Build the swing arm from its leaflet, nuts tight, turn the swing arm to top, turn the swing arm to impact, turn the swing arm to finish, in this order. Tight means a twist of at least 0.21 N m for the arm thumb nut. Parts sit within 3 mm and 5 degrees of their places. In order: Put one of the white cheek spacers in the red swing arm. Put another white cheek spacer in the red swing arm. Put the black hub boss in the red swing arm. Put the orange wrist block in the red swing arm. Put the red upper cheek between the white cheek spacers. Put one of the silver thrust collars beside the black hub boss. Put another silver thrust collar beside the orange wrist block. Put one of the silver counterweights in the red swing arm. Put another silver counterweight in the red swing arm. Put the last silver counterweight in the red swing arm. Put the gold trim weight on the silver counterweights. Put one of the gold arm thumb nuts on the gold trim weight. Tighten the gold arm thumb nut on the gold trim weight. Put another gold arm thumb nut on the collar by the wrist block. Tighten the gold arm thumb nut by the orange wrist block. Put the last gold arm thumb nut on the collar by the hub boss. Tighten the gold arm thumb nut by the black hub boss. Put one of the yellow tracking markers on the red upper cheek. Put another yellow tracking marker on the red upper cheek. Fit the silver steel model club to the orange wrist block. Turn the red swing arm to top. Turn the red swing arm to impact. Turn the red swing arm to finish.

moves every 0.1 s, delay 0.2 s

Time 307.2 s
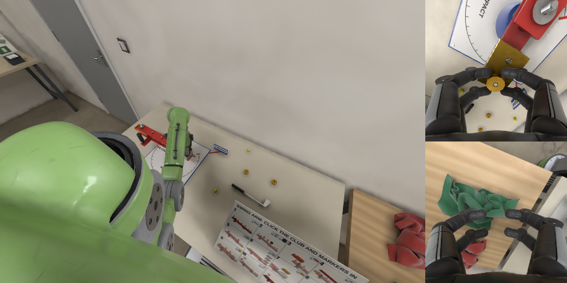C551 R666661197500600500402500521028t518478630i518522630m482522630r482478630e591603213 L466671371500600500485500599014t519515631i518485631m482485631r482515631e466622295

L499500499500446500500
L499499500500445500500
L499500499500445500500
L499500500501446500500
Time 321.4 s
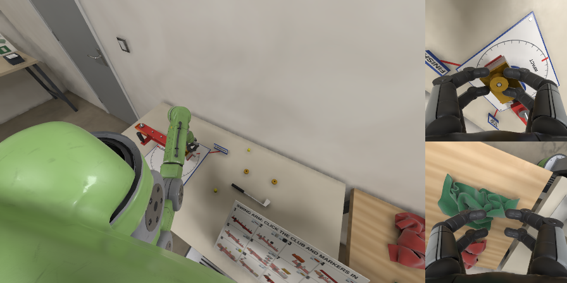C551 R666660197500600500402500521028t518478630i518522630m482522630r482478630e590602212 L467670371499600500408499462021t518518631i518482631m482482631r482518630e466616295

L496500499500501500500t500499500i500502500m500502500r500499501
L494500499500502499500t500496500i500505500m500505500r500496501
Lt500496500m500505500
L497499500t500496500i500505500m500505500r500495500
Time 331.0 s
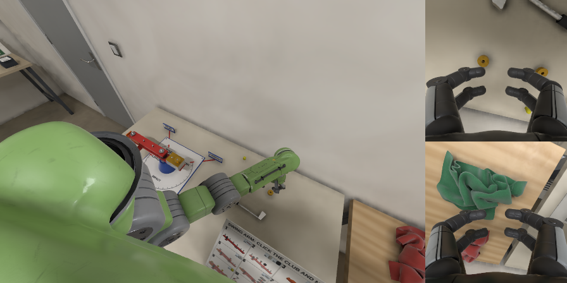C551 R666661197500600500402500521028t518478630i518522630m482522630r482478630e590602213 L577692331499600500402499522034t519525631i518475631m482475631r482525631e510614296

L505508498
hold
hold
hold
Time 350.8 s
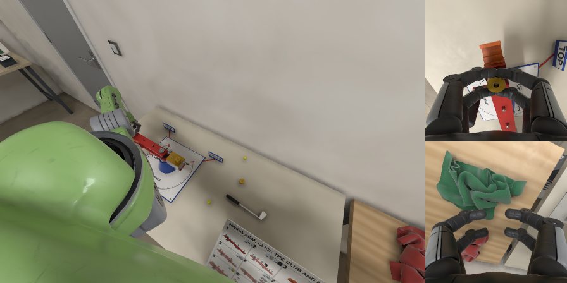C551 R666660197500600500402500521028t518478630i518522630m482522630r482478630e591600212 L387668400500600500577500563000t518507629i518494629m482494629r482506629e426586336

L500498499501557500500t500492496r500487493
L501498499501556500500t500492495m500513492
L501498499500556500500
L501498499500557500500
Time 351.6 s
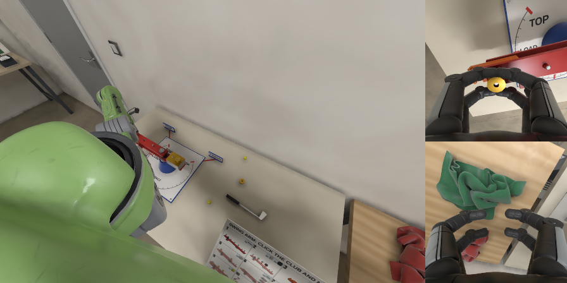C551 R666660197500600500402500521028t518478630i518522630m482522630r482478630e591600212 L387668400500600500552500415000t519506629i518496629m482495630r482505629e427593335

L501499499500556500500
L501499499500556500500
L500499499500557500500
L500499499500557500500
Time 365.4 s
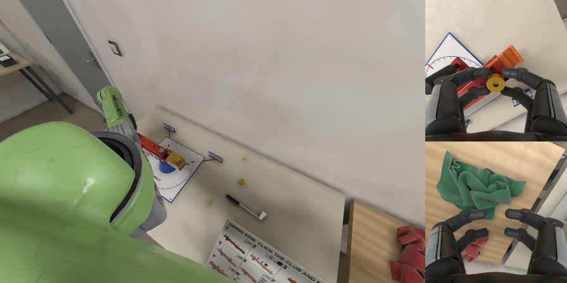C551 R666660197500600500402500521028t518478630i518522630m482522630r482478630e591600212 L387668400500600500473500596016t519516631i518483631m482484631r482515631e427598335

L500499499500448500500
L500499499500444500500
L500499499500444500500
L501499498499444500500
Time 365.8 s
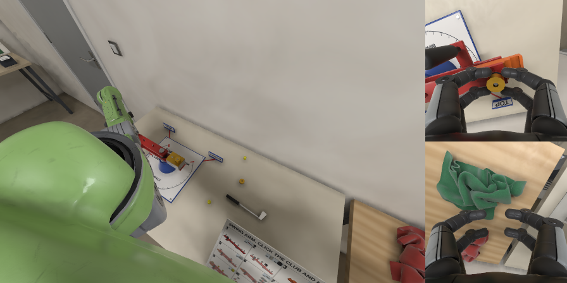C551 R666660196500600500402500521028t518478630i518522630m482522630r482478630e591600212 L386668400500600500422500562014t519515631i518485631m482485630r482515631e427597335

L500499499499444500500
L500498499500444500500
L500499498500444500500
L500500498500444500500e501498499
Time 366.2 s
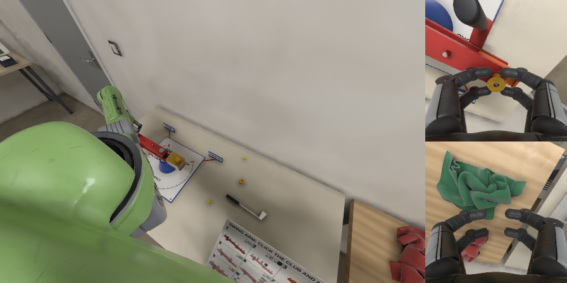C551 R666660197500600500402500521028t518478630i518522630m482522630r482478630e591600212 L386668400500600499401500488014t519515631i518485631m482485630r482515631e426594335

L500499499500444500500
L500499499500444500500
L500499499500444500500
L500498499500444500500
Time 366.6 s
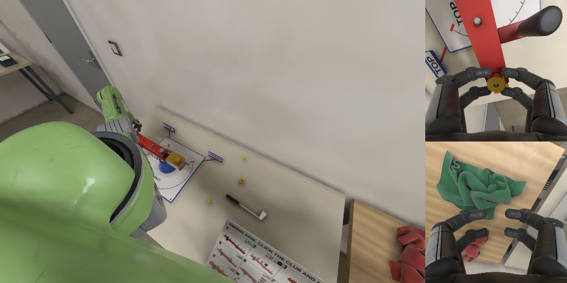C551 R666660197500600500402500521028t518478630i518522630m482522630r482478630e591600212 L387668400501600500440500420014t519515631i518485631m482485630r482515631e426593335

L500499499500444500500
L500499499500444500500
L500499498500444500500
L500498499500444500500
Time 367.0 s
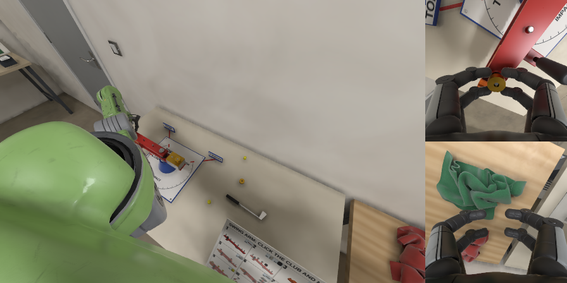C551 R666660197500600500402500521028t518478630i518522630m482522630r482478630e591600212 L387668400501600500515500401014t519515631i518485631m482485630r482515631e426589336

L500499499500444500500
L500499499500444500500
L500499499500444500500
L500499498500444500500
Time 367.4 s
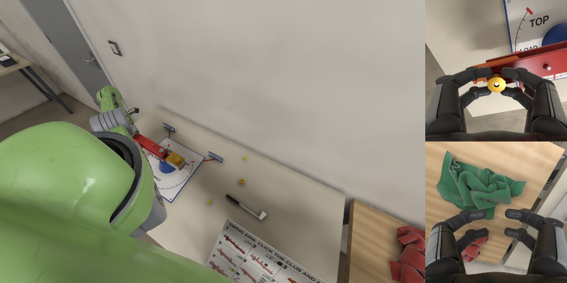C551 R666660197500600500402500521028t518478630i518522630m482522630r482478630e591600212 L387668400501600500575499434014t519515631i518485631m482485630r482515631e425585337

L500499498500444500500
L500499499500444500500
L500499499500444500500
L501499499500444500500
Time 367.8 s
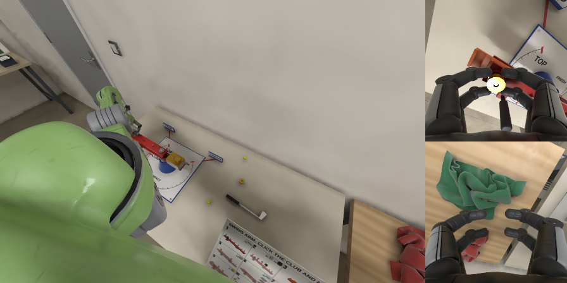C551 R666660196500600500402500521028t518478630i518522630m482522630r482478630e591600212 L387668400501600500598499518014t519515631i518485631m482485630r482515631e425583337

L501499499500444500500
L500499499499444500500
L500499498499456500500
L500499499500477500500
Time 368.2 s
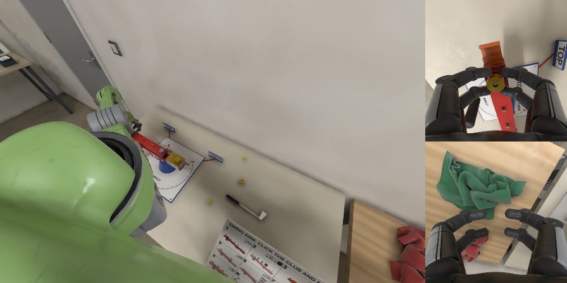C551 R666660196500600500402500521028t518478630i518522630m482522630r482478630e591600212 L387668400501600500564499577014t519515631i518485631m482485630r482515631e425583337

hold
Le505528493
hold
Lt500495500i500505500m500505500r500495500
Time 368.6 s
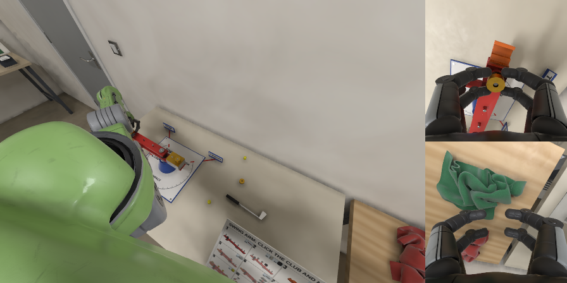C551 R666660196500600500402500521028t518478630i518522630m482522630r482478630e591600212 L387668400501600500529500596014t519515631i518485631m482485630r482515631e425583337

hold
Li500505500m500505500r500495500
Lt500496500i500500499m500505500r500495500
Lm500500499r500500499
Lt500499499i500499499m500499499r500500499
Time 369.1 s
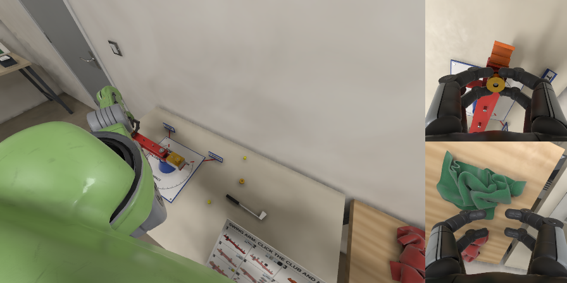C551 R666660197500600500402500521028t518478630i518522630m482522630r482478630e591600212 L387668400501600500529500596006t519511631i518488631m482489631r482511631e425583337

L500499499500504500500t500499498i500508497m500506497r500494497
L500499499500511500500t500496496i500512494m500511494r500489494
L500498499500525500500i500512494m500511494r500489494
L500498499501541500500t500496497m500510495
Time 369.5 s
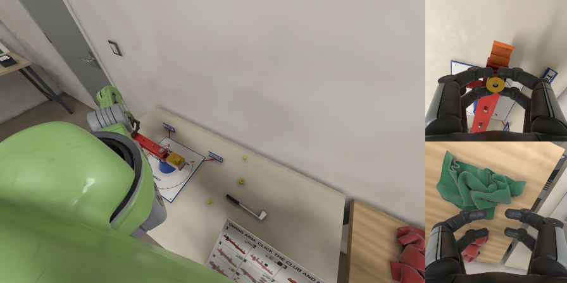C551 R666660196500600500402500521028t518478630i518522630m482522630r482478630e591600212 L387668400501600500535500594001t519508630i518491630m482492630r482508630e425583337

L500497499501552500500t500494497i500510495m500511494r500490495
L500497499501556500500i500511494m500512493r500489493
L500497500501556500500t499493496i500512494m500512493r500488493
L500497500501556500500t499493496m500512493r500488493
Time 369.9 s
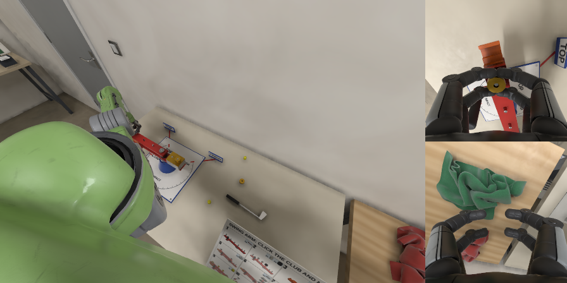C551 R666659197500600500402500521028t518478630i518522630m482522630r482478630e591600212 L387668400501600500580500560000t519506629i518494628m482495629r482506629e426585336

L500497499500556500500
L501497499500556500500t500493496i500511493r500487493
L501498499501556500500
L501498499501556500500
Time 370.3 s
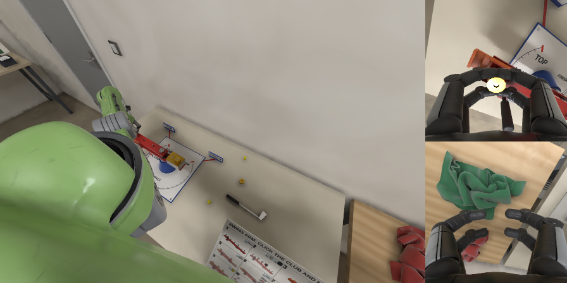C551 R666660197500600500402500521028t518478630i518522630m482522630r482478630e591600212 L387668400501600500599499485000t518506629i518495629m482495629r482505629e426589336

L500498499501556500500
L500498499500557500500t500492495i500512493m500513492r500487492
L500498499500556500500
L500498499500556500500
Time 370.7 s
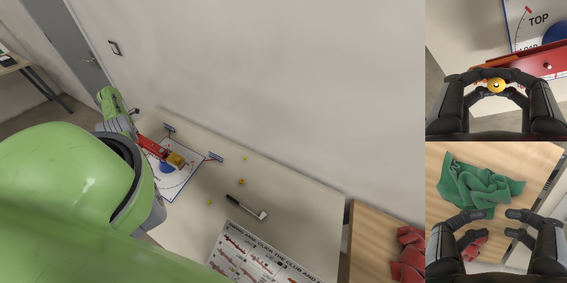C551 R666660197500600500402500521028t518478630i518522630m482522630r482478630e591600212 L387668400501600500550500413000t519505629i518495629m482495630r482505629e426592335

L500498499500556500500
L500498499500557500500
L500498499500549499500
L500498499500534499500
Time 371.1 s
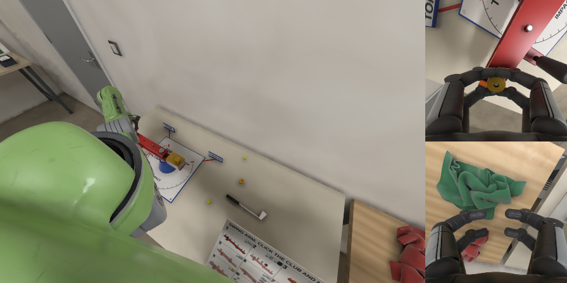C551 R666660196500600500402500521028t518478630i518522630m482522630r482478630e591600212 L386668400500600499482499402000t519505630i518495629m482495630r482505630e426594335

L500498499501523500500
L500498499501519500500
L500498499500518500500
L500498499500518500500t500493496i500511493m500512493r500488493
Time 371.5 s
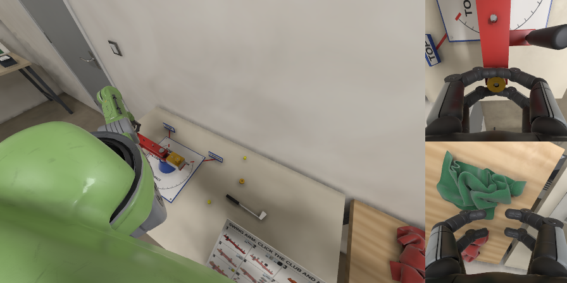C551 R666660197500600500402500521028t518478630i518522630m482522630r482478630e591600212 L387668400501600500437500423000t519505630i518495629m482495630r482505630e426596335

L500498499500519500500t500494496i500510494m500510494r500489494
L500498499500519500500i500511493m500512492r500488493
L500498499500518500500t499492495i500512492m500513491r500486492
L500498499500518500500i500513492m500514491
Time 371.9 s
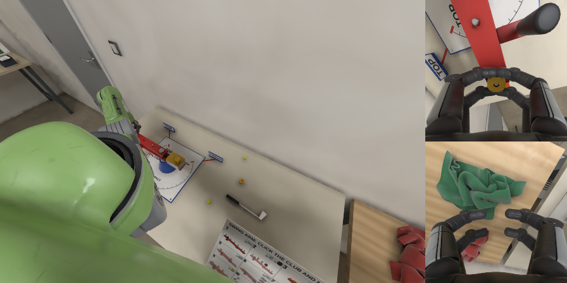C551 R666660197500600500402500521028t518478630i518522630m482522630r482478630e591600212 L387668400501600500418500442000t519505630i518495630m482495630r482505630e426596335

L500498499500518500500
L500498499500519500500t500492494r500486491
L500498499500527500500
L500498499500541500500
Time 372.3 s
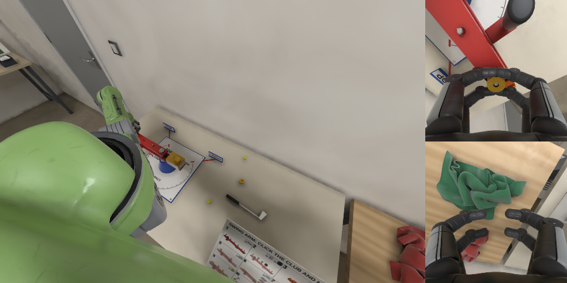C551 R666660197500600500402500521028t518478630i518522630m482522630r482478630e591600212 L387668400501600500406500466000t518505630i518495630m482495630r482505630e427596335

L500498499500551500500
L500498499500555500500
L500498499500548500500
L500498499500535500500
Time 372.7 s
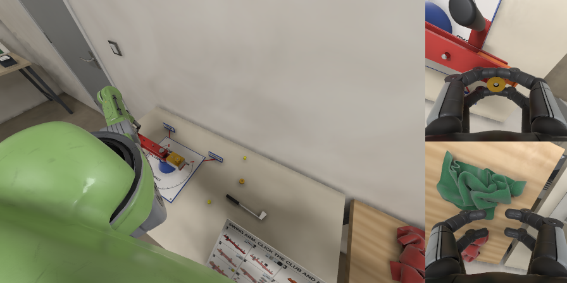C551 R666660196500600500402500521028t518478630i518522630m482522630r482478630e591600212 L387668400500600499405500530000t519505630i518495630m482495630r482505630e427597335

L500498499500523500500
L500498499501519500500
L500498499501518500500
L500499499500495500500t500493495i500512493m500512492r500487492
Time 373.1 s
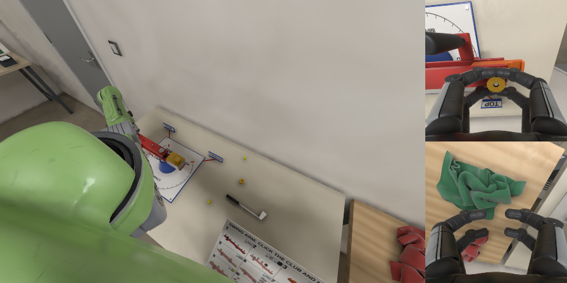C551 R666660196500600500402500521028t518478630i518522630m482522630r482478630e591600212 L387668400500600500424500566000t519505630i518495630m482495630r482505630e427598334

hold
hold
hold
hold
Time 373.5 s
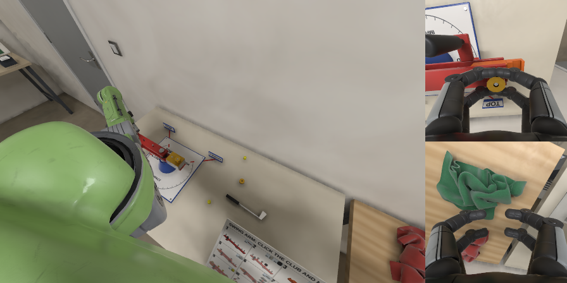C551 R666660197500600500402500521028t518478630i518522630m482522630r482478630e591600212 L387668400500600500422500562000t519505630i518495630m482495630r482505630e427598335

Li500511493r500488493
Lt499498497i500505496m500506495r500495496
Lt499506500i500495499m500496499r500504499
Lt500510500i500490500m500490500r500510500
Lt500510501i500490501m500490500r500511501
Lt500507501i500491502m500491501r500510502
Lt500502500i500494501r500504500
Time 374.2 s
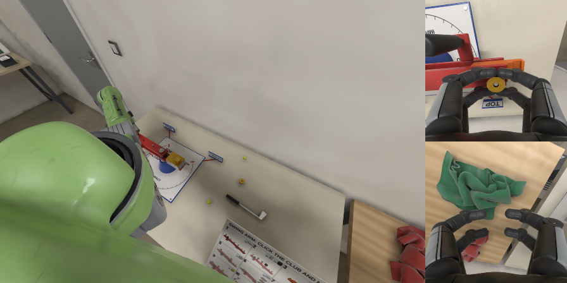C551 R666660197500600500402500521028t518478630i518522630m482522630r482478630e591600212 L386668400500600500422500562007t518512630i518489629m482489630r482510630e427598335

Lt500499500i500499500m500499500r500501500
L500499498500498500500i500501500m500501500r500499500
L500499498500491500500i500502500r500499500
L500499499500480500500
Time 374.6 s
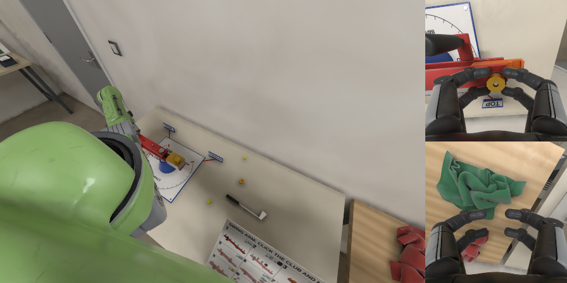C551 R666660197500600500402500521028t518478630i518522630m482522630r482478630e591600212 L387668400500600500422500562017t518516631i518483631m482483631r482516630e427598335

L500499499500463500500i500501500m500501500r500499500
L500499499500449500500
L500500498500443500500
L500499498500442500500
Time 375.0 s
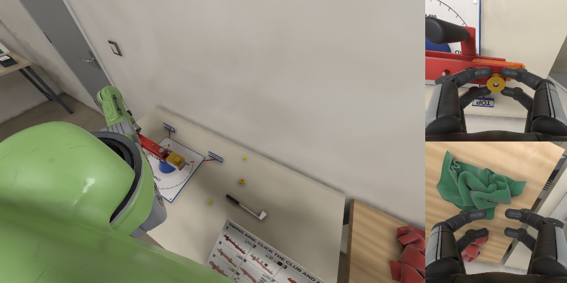C551 R666660196500600500402500521028t518478630i518522630m482522630r482478630e591600212 L387668400500600500407500538015t518515631i518484631m482484630r482516630e427597335

L500499499500442500500
L500499499500442500500
L500499499500442500500e500497501
L500499498500442500500
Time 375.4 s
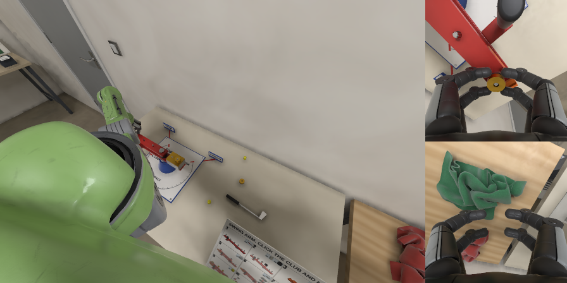C551 R666660197500600500402500521028t518478630i518522630m482522630r482478630e591600212 L386668400500600500414500449014t518515631i518485631m482485630r482515630e426594335

L500499499500442500500
L500499499500442500500
L500499499500442500500
L500499498500442500500
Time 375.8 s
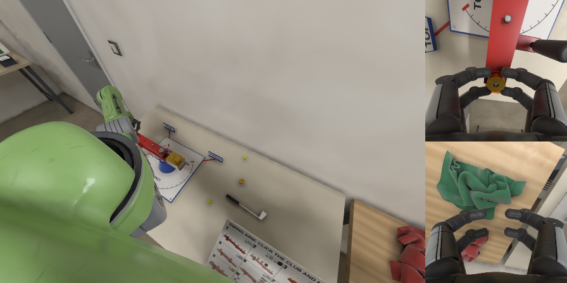C551 R666659196500600500402500521028t518478630i518522630m482522630r482478630e591600212 L386668400500600500479500402014t518515631i518485631m482485630r482515630e426592335

L500498498500442500500
L500498499500442500500
L500499499500442500500
L500499499500442501500
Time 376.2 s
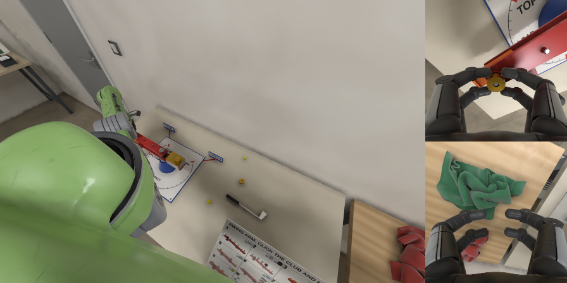C551 R666659196500600500402500521028t518478630i518522630m482522630r482478630e591600212 L387668400500600500549500413014t518515631i518485631m482485630r482515630e426589336

L501499499500442501500
L500499499500442500500
L500499499500442500500
L500499498500442500500
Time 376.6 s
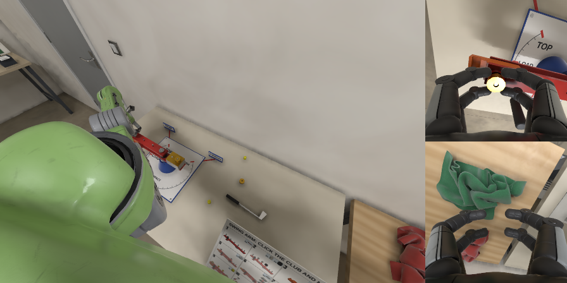C551 R666659196500600500402500521028t518478630i518522630m482522630r482478630e591600212 L387668400500600500597500477014t518515631i518485631m482485630r482515630e426584337

L500499499500442501500
L500499499500442501500
L501499499500442500500
L500499499500448500500
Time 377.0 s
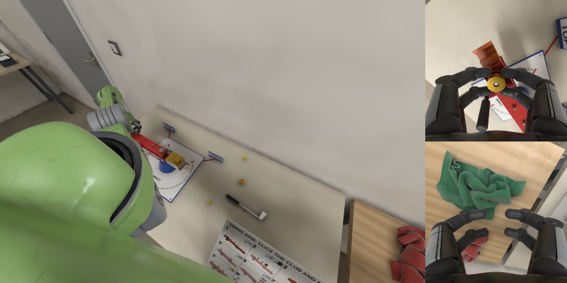C551 R666659196500600500402500521028t518478630i518522630m482522630r482478630e591600212 L386668400500600499576501564014t518515631i518485631m482485630r482515630e425583337

L500499499500469500500
hold
Le505530492
Le505530492
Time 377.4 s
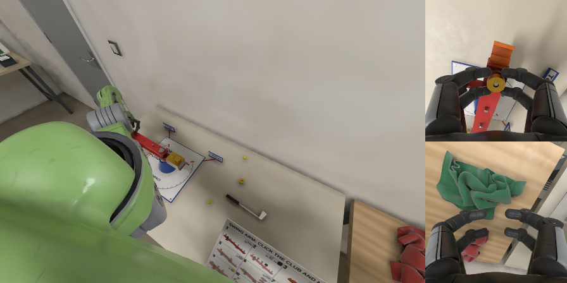C551 R666659196500600500402500521028t518478630i518522630m482522630r482478630e591600212 L386668400500600499529501596014t518515631i518485631m482485630r482515630e425582337

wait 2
Lt500496500i500504500m500504500r500496500
Lt500495500i500505500m500505500r500495500
Li500505500m500505500r500495500
Lt500496500i500505500m500505500r500495500
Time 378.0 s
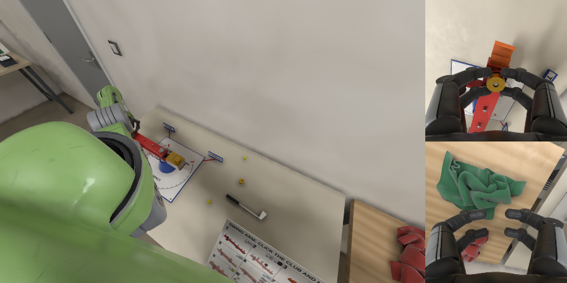C551 R666659196500600500402500521028t518478630i518522630m482522630r482478630e591600212 L387668400500600499529501596010t518513631i518486631m482487631r482513631e425582337

L500499499500502500500t500502500i500500499m500499500r500495500
L500499499500509500500t500499498i500504497m500504497r500496497
L500499499501520500500t500495496i500509494m500510494r500492494
L500499498501536500500t500493495i500512493m500512493r500489492
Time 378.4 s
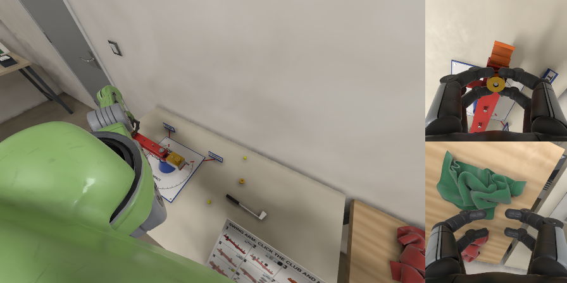C551 R666659197500600500402500521028t518478630i518522630m482522630r482478630e591600212 L387668400500600499533501594007t518511631i518489631m482489631r482509631e425582338

L500498499500549500500t500495497i500510495m500509495r500492495
L500498500500555500500i500510494
L500497499500556500500t500496498i500508496m500507496r500493497
L500497499501556500500t500495497i500509495m500509495r500491495
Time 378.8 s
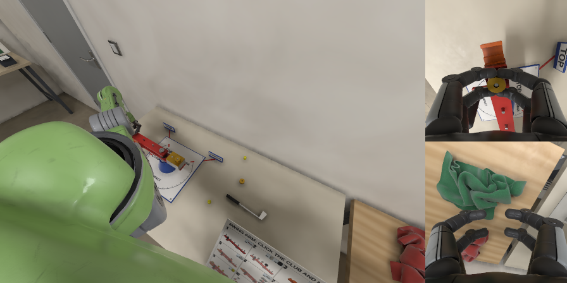C551 R666659196500600500402500521028t518478630i518522630m482522630r482478630e591600212 L387668400500600499582500557000t519508629i518494628m482494628r482506628e426586336

L501497499501557499500
L501497499500557499500t500493496i500511494m500511494r500488494
L500497499500556500500t500493496
L500497499500556500500
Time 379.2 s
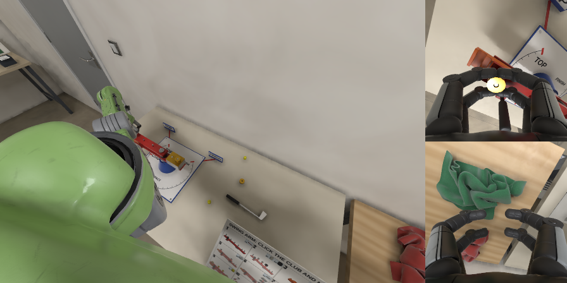C551 R666659196500600500402500521028t518478630i518522630m482522630r482478630e591600212 L387668400501600499598499481000t519507629i518494628m482494629r482506628e426589335

L501498499501556500500t500492496i500511494m500512493r500488494
L501498499501556500500
L501498499500556499500i500513493m500513492r500487493
L500498499500557500500
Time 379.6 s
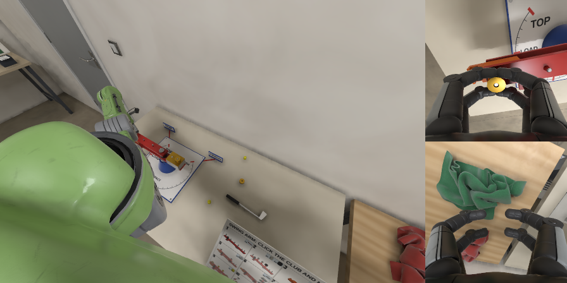C551 R666659196500600500402500521028t518478630i518522630m482522630r482478630e591600212 L387668400500600500563500422000t519506629i518494629m482494629r482506629e426591335

L500498499500557500500
L501498498500556500500
L501498498500552500500
L500498498500538500500t499491495i500514492m500513492r500487492
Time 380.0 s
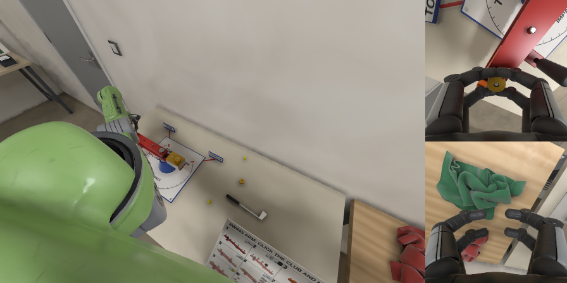C551 R666659196500600500402500521028t518478630i518522630m482522630r482478630e591600212 L387668400500600500488500401000t519506630i518494630m482495630r482505629e427594335

L500498498500526500500
L500498498500520500500
L500499499500519500500
L500499499500518500500
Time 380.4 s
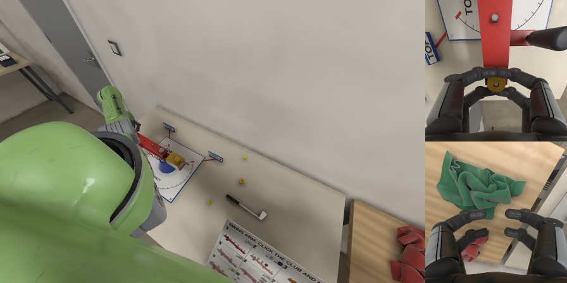C551 R666659196500600500402500521028t518478630i518522630m482522630r482478630e591600212 L387668400500600499438500422000t518506630i518495630m482495630r482505630e427595335

L500498499500518500500
L500498499500518500500
L500498499500519500500
L500498499500519500500
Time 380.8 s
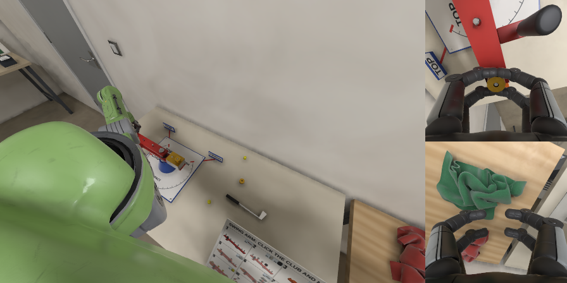C551 R666659196500600500402500521028t518478630i518522630m482522630r482478630e591600212 L387668400500600499420500440000t518505630i518495630m482495630r482505630e427595335

L500498499500518500500
L500498499500518500500
L500498499500523500500
L500498499500536499500
